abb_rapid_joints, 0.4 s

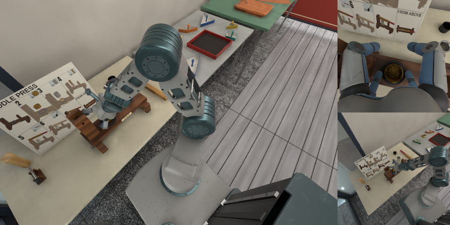R joints 63 -103 21 128 12 -8 151, 536 95 150, 60 23 -76, -25 -86 -46, 103, tips 0 -59 158, 59 0 157, 0 63 157, -63 0 157. Torso joints 591. Base. Camera -7 117 790, 41 -36 -83, -66 -75 0
MoveAbsJ [63.0,-102.7,20.7,128.3,11.9,-7.6,150.7], vmax, fine, tool0;
g_MoveTo 102.7;
Set_thumb [0.0,-59.0,157.7];
Set_index [59.0,0.0,157.5];
Set_middle [0.0,62.7,157.1];
Set_ring [-63.1,0.0,157.3];
Set_torso [591.1];
Set_base [0.0,0.0,0.0];

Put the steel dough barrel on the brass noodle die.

MoveAbsJ [63.0,-102.2,17.8,127.9,11.5,-4.5,149.7], vmax, fine, tool0;
g_MoveTo 100.1;
Set_thumb [0.0,-59.6,157.7];
Set_index [58.8,0.0,157.2];
Set_middle [0.0,59.2,157.1];
Set_ring [-59.3,0.0,157.3];
